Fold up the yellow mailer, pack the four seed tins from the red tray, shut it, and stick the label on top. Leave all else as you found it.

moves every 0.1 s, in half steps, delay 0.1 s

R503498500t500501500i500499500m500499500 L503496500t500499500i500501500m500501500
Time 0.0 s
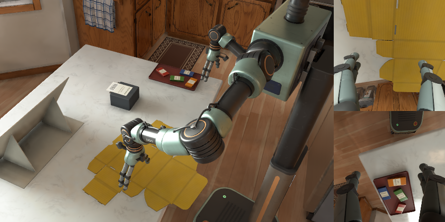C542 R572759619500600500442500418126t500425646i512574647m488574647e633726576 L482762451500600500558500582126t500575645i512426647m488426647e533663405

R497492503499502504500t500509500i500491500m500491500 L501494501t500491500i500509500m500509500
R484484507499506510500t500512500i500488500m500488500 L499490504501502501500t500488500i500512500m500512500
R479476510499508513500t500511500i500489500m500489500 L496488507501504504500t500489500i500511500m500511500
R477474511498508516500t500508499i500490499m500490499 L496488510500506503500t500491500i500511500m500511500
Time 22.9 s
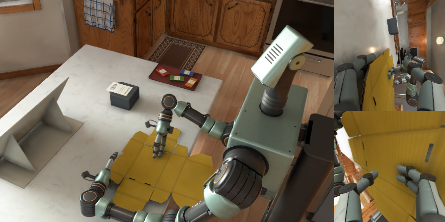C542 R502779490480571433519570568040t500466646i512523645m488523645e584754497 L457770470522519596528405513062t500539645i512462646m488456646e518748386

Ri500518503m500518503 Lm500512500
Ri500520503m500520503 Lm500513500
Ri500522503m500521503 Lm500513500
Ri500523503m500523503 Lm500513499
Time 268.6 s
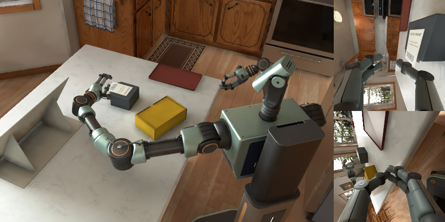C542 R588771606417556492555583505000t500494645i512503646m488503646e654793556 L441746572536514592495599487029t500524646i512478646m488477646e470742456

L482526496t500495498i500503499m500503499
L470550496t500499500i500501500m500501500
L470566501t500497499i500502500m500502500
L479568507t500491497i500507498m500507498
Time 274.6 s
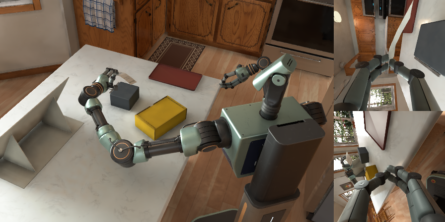C542 R588768606417556492555583505000t500494645i512503646m488503646e654791556 L447740583536514592495599487000t500507645i512494646m488494646e471752465

R501444499e496452507 L503444497e500458506
R501448499e496454504 L504448499e500460506
R503452500e497454503 L504452499e501460504
R503456497e500456500 L503454497e501460504
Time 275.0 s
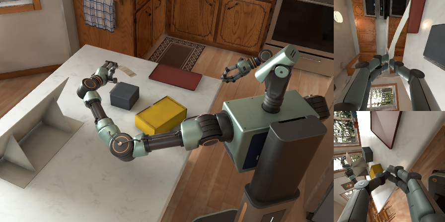C542 R588758606417556492556583505000t500494645i512503646m488503646e654781557 L447730582536514592495599487000t500507645i512494646m488494646e471742466

R503458497e500458500 L503456497e501460504
R503456497e500456500 L503456497e501462504
R503452500e499454501 L503452497e501460504
R503454500e499454501 L503452497e500460503
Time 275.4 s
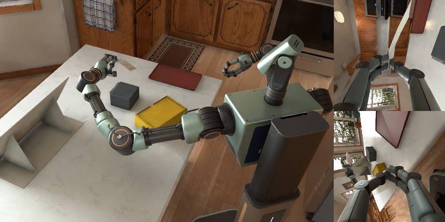C542 R588748606417556492555583505000t500494645i512503646m488503646e654772556 L447721582536514592495599487000t500507645i512494646m488494646e471733466

R503458500e500456500 L506456497e500460503
R503466497e500462497 L506464497e501464501
R503476497e500472494 L503476497e501474501
L503490497
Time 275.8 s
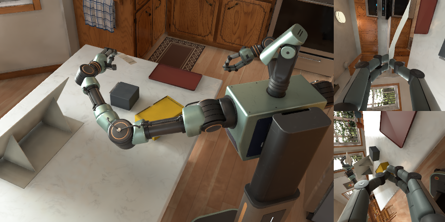C542 R588740606417556492555583506000t500494645i512503646m488503646e654763556 L447712582536514592495599487000t500507645i512494646m488494646e471724465

hold
hold
hold
hold
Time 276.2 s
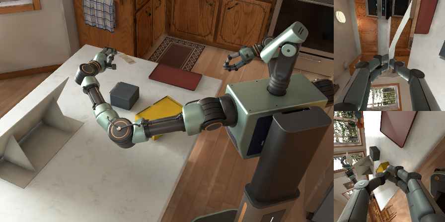C542 R587740606417556492555583505000t500494645i512503646m488503646e654762556 L447712583536514592495599487000t500507645i512494646m488494646e471723465

B499501502
B495506512
B489514527
B483522542
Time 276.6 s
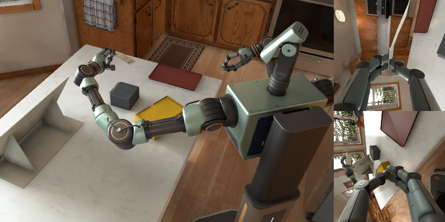C542 R584740605417555490555583506000t500494645i512503646m488503646e652761555 L445712578534515593495599486000t500507645i512494646m488494646e471722462

B477529555
B472533566
B470535571
R504498499 B469536573
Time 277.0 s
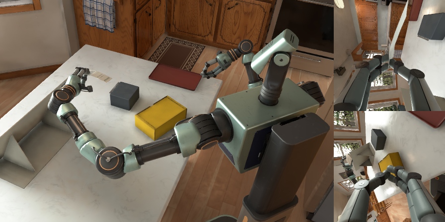C542 R553740584420556476553583516000t500494645i512503646m488503646e631762549 L419712534518514597498599486000t500507645i512494646m488494646e466722429

B471534569
B475530561
B479525551
B485519539
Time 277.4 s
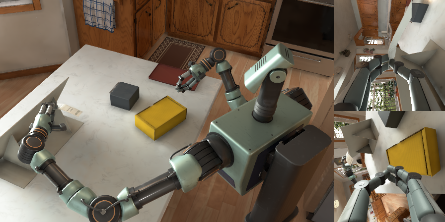C542 R522740555427556461549583526000t500494645i512503646m488503646e606762535 L402712480499514599501599486000t500507645i512494646m488494646e468722385

B491511522
hold
hold
hold
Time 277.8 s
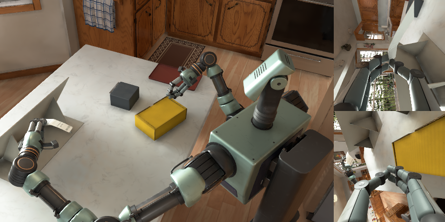C542 R515740546429556457548583529000t500494645i512503646m488503646e597761529 L399712464494514599501599486000t500507645i512494646m488494646e470723369

hold
hold
hold
hold
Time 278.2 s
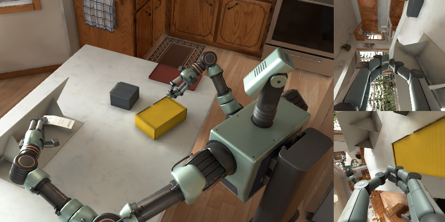C542 R515740546429556457548583529000t500494645i512503646m488503646e597761529 L399712465494514599501599486000t500507645i512494646m488494646e470722369

hold
hold
hold
R506508497 L537508526499508501500
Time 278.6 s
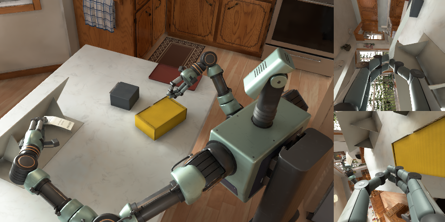C542 R515740547429556457548583528000t500494645i512503646m488503646e597761529 L399712465494514599501599486000t500507645i512494646m488494646e470722369

R506516494 L570518554497516500500
R506514497 L587522571496520501500i500505498m500510496
L583520570497520503500
L582522568497522503500
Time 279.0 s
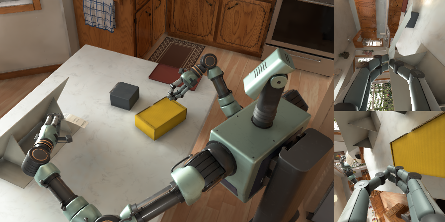C542 R516742546429556457548583529000t500494645i512503646m488503646e598763528 L412716476504516599499599484000t500507645i512494646m488494646e471727371

R503498500 L583522567496522501500
L584522568496520501500
L586520570496520501500
L586522570496520501500
